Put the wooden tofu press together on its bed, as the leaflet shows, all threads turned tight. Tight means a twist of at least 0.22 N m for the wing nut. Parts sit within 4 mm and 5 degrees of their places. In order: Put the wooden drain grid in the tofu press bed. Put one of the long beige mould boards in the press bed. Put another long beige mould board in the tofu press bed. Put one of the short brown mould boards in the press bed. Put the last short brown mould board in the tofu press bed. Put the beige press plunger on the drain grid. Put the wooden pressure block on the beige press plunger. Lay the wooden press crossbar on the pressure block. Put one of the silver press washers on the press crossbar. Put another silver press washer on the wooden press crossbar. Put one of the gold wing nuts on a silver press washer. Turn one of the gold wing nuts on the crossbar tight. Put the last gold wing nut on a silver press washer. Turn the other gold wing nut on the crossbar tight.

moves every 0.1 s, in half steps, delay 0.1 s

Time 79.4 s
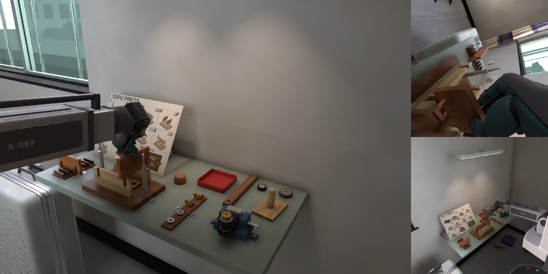C520 R436605483524587543413500548007t515536622i523558622m506558623r492529565l484531557e437557429

R503512500
R503520500
R503524500
R503524500
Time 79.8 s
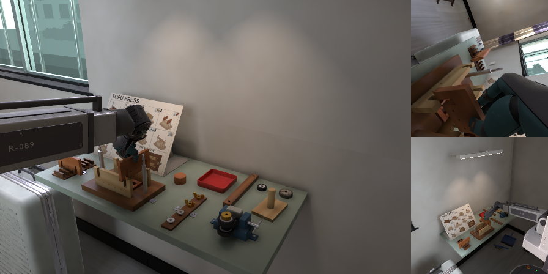C520 R436608483524587543412500548007t515536622i523558622m506558623r492529565l484531557e437560430

R501524499
R501522499
R501512501
hold
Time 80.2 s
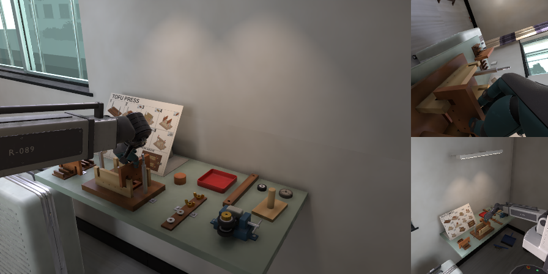C520 R436613483524587543413500548007t515536622i523558622m506558623r492529565l484531557e437564430

hold
R501500499
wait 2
R503502500
R501504501500498500500
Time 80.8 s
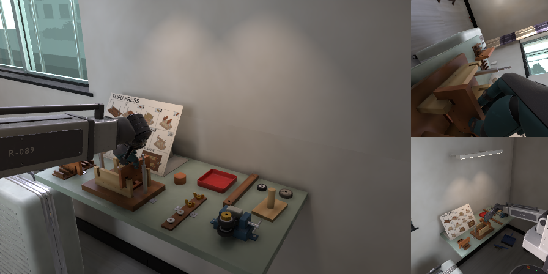C520 R436614483524587543413500548007t515536622i523558622m506558623r492529565l484531557e437564430

R501508501
R501510499
R501512499
R503512500
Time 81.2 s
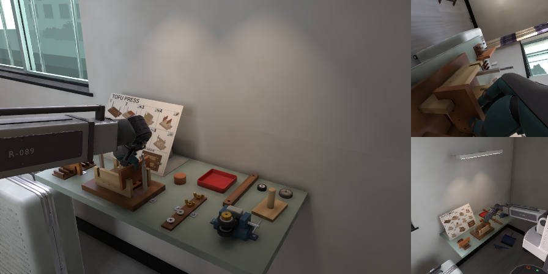C520 R436616483524587544412500548007t515536622i523558622m506558623r492529565l484531557e437566430

hold
hold
hold
R501512499
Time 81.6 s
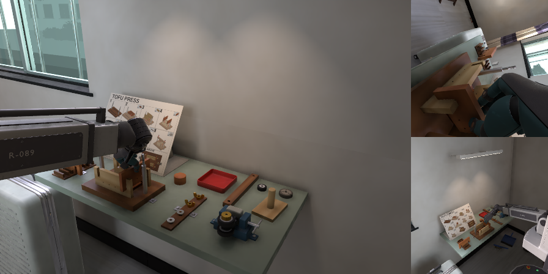C520 R436617483524587544412500548007t515536622i523558622m506558623r492529565l484531557e437566430

R501522499499500499500
R503520500
R501516501
R500512500
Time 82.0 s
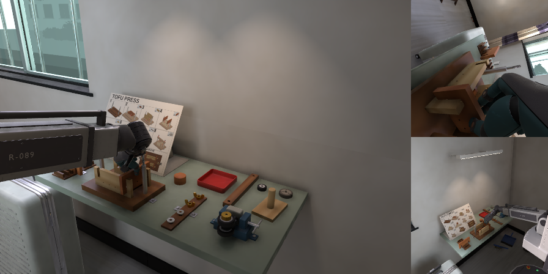C520 R436621483524587543412501548007t515536622i523558622m506558623r492529565l484531557e437570430

R501512499
R503512500
R503510500
R503506500
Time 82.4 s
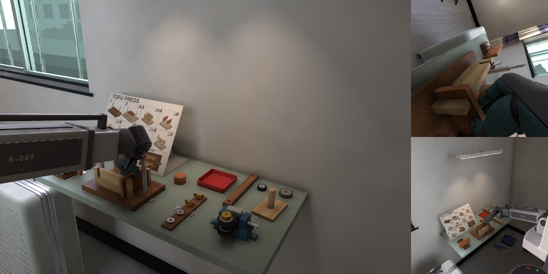C520 R436623483525587543412501548007t515536622i523558622m506558623r492529565l484531557e437572430

hold
hold
Rt498494500i500502501m500502500l499499502
Rm501502500
Rt499494500i499502501
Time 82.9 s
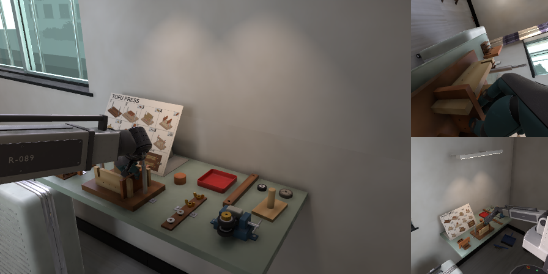C520 R436624483525587543412501548010t514534622i523559622m506559623r492529565l483531558e437572430

Rt499493500i499502501m501502500l500500502
Rt499494500i499502501m499503500
Rt499497500l501500502
Rt499498500i499502500m499503500
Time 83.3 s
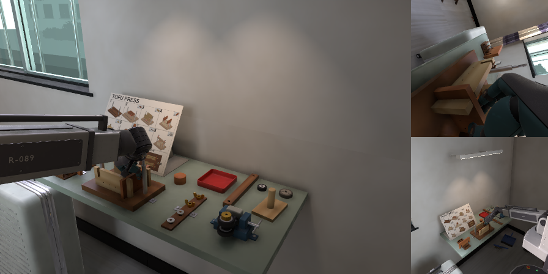C520 R436624483525587543412501548019t513527622i522562623m506562623r492529564l482530559e437572430

Rt499497500i499502500m499502499
Rt500496501i500502501m499502500l501500502
Ri500502500m499503500
Rt501496501i500502500
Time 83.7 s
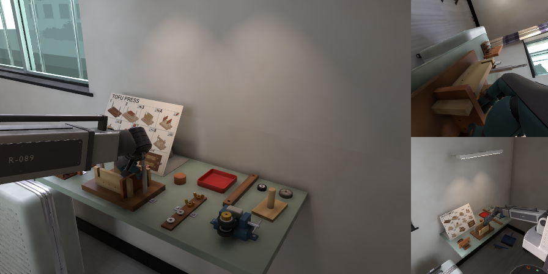C520 R436624483525587543412501548022t513527622i522564623m505564623r492529564l482530560e437572430

Rt501495501i500502500
R503496500t502504500i502501500m502500500r499501510l500502510
R501468501t501505499
R499436504500502500500t500506499
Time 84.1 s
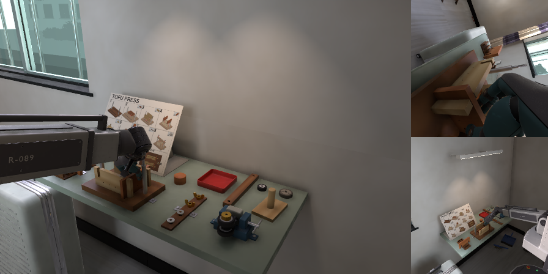C520 R436623483525587543412501548025t515526623i523566623m505566623r492530569l481530565e437570430

R487410512501508499500t500502500r500501503l501502503
R474396525501516499500r500501503l501501502
R454402542501528496500t500499500r500501503
R435420560502540493500
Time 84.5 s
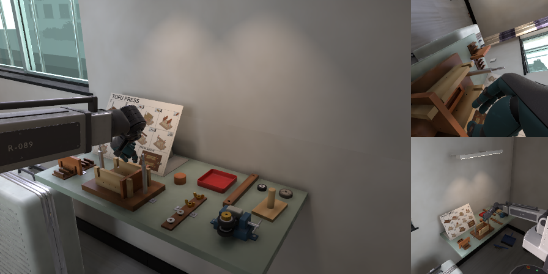C520 R432603487530586541417502556021t515529622i524566623m506566623r492531576l481532570e428552433

R421440573502548493500
R411458580504554493500
R405472583506556492500
R401482581504558490500
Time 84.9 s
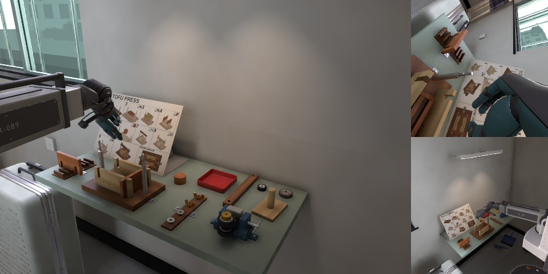C520 R414591502547584526444506582021t515529622i524566623m506566623r492532577l481532571e400544446

R397500574504560490500
R394514566506562492500
R394532554506562492500
R396548545504560490500
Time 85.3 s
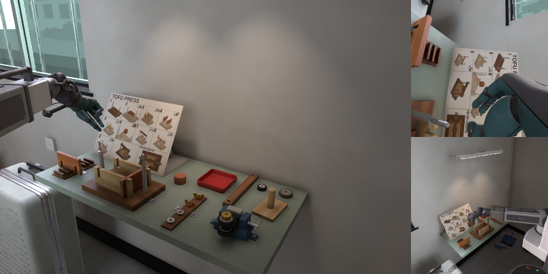C520 R389593518561580500492506600022t515529622i524566623m506566623r492532578l481532571e367548466

R396560536504560490500
R399564531504558490500
R406570526503556492500
R416570522503550494500
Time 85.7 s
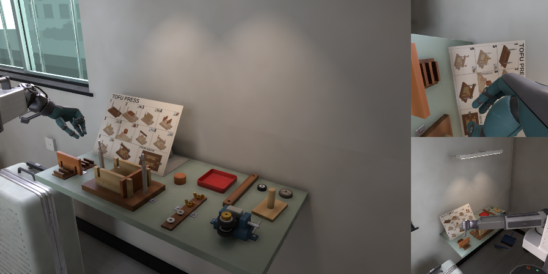C520 R369605523562576478531502595022t515529622i524566623m506566623r492532578l481532571e337563486

R446564516501534496500
R476554507499516499500
R496532501
hold
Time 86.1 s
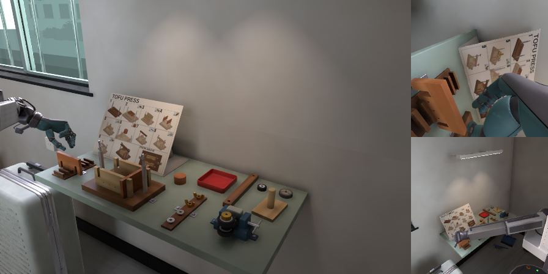C520 R359618526558574465551500586022t515529622i524566623m506566623r492532578l481532571e327574494

hold
R501498501501500501500
hold
hold
R501512499
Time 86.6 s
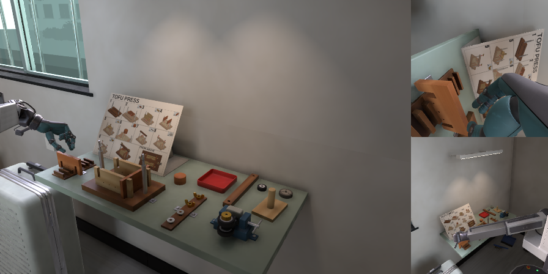C520 R358618526557574466551500586022t515529622i524566623m506566623r492532578l481532571e327574494

R501526499
R503530500
R504530499
R503528497
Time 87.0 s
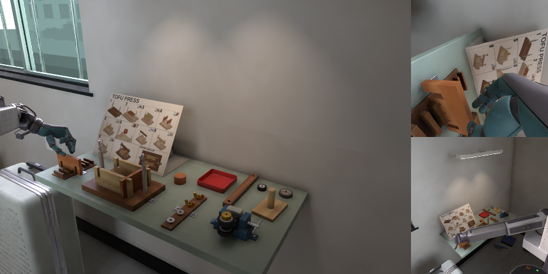C520 R359623526557574466551500586022t515529622i524566623m506566623r492532578l481532571e327579494

R501524499
R501514499
hold
R501500501
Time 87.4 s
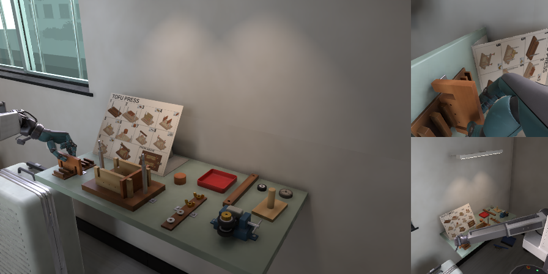C520 R359628525557574466551500586022t515529622i524566623m506566623r492532578l481532571e327582494

R501500501
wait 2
Rt500504500i500496500m500496500
Rt500505500i500494499m500495500
Rt500505500m500494500
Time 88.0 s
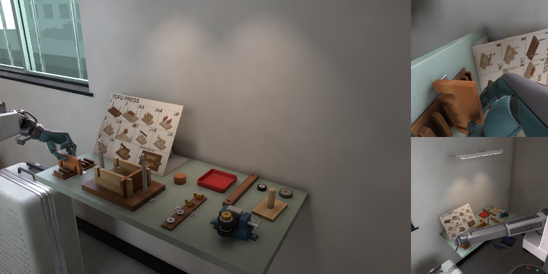C520 R358628525557574466551500586016t515532622i524563623m506563623r492532578l481532571e327582494

Rt500505500i500496499m500494500
Rt500504500m500494500
Rt500499500m500494500
Rm500500499
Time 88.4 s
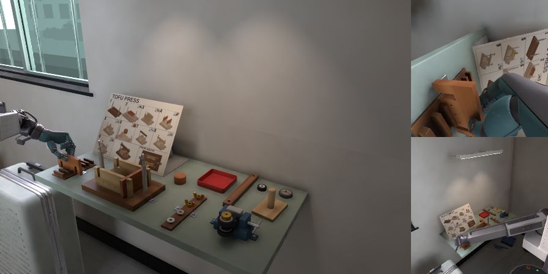C520 R358628525557574466551500586010t515534623i524559622m506558624r492532578l481532571e327582494

hold
Ri500501500
Rt500504499i500504501m500496499
Rt500509497i500502500m500494498r500499498l501500498
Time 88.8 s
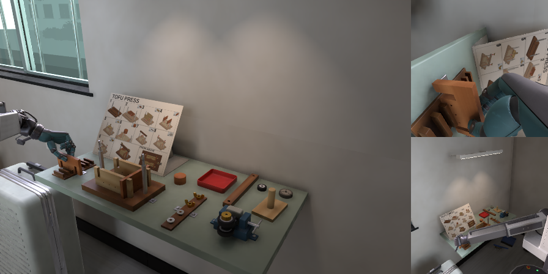C520 R358628525557574466551500586011t515533622i524560622m506558623r492532578l481532571e327582494

Rt501513496i499499500m499492498r500499496l502499496
Rt501513495i499496499m499492497
Rt501511496r500499496l502500496
Rm500491496r500499496l502500496
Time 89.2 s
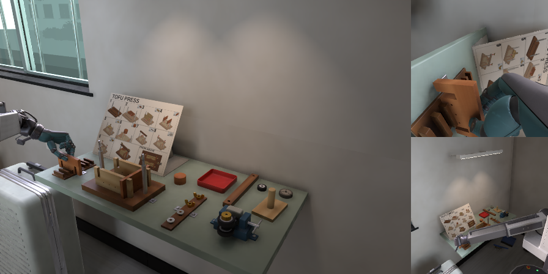C520 R358628525557574466551500586008t515535622i523559622m507558623r492530572l483531564e327582494

Rr500499496
Rr500499496l501499496
R503484500i500499500m499491496r500499496l501499496
R504456499500498500500
R510426496500492500500r500499496l501500497
R517402492500486500500
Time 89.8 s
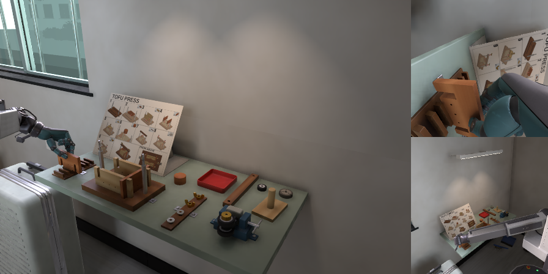C520 R359621525558574467550500587008t516536621i523560622m507557623r492529569l483530560e328574492

R527394485500476500500i500497499r500500496
R540394478500466500500t499510497l500501499
R551398473500458500500
R557400470500450500500r499500497l500501499
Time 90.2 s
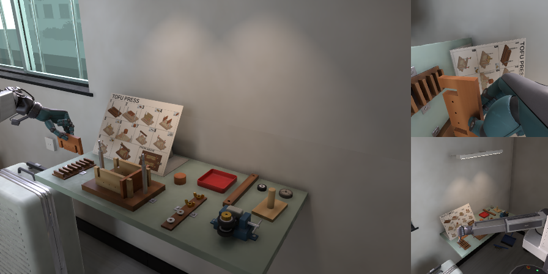C520 R365598522563575480530500595007t517536622i523560622m507557623r492529566l483530558e339554478

R560406467500446500500
R564416466501444499500
R567430463501442499500
R569448465500442500500
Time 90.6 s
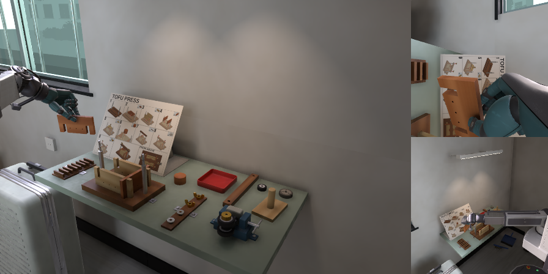C520 R378579515566574508489500599007t517536622i523560622m507557623r492529564l482531556e360538457

R569466465499442501500
R570484466500442500500
R570502466500442500500
R570522466500442500500
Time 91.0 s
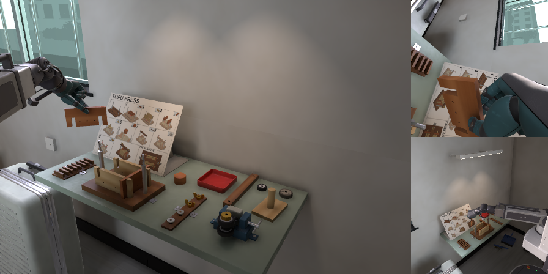C520 R393572508557574535447500585007t517536622i523560622m507557623r492529564l482531556e385535442

R567546469500444500500
R563574473500448500500t498510497m499491496
R547594480499460501500
R529602489499476501500
